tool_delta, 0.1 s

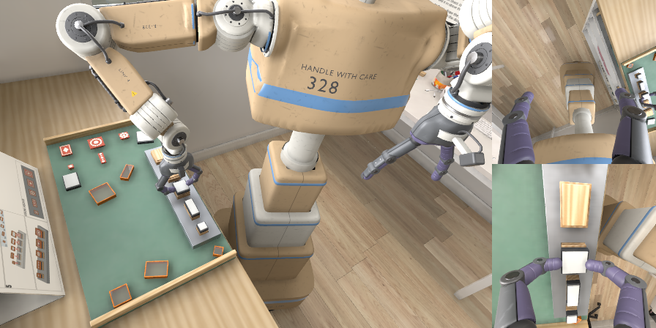R -85 714 529, 8 100 6, 85 -10 51, 32, tips 0 -25 130, 0 24 130. L 362 381 362, 0 100 0, -100 0 -10, 126, tips 0 75 146, 0 -74 147. Base. Camera 767, 11 74 67, 99 -15 0

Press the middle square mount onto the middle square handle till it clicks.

R501500505499500500485t500517492i500474484 L500500500
